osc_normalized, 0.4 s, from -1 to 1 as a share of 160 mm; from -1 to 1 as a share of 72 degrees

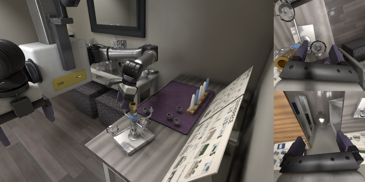R 500 -340 332, 0 0 -100, 0 100 0, 94. L 463 40 186, -17 -30 -94, -87 50 0, 64. Base. Camera 905 -400 593, -55 68 -48, 79 62 -2

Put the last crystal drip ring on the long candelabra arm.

[0.000, 0.000, 0.000, 0.000, 0.000, 0.000, -1.00, -0.068, 0.454, 0.027, 0.044, -0.034, -0.159, -0.49, 0.000, 0.000, 0.000]
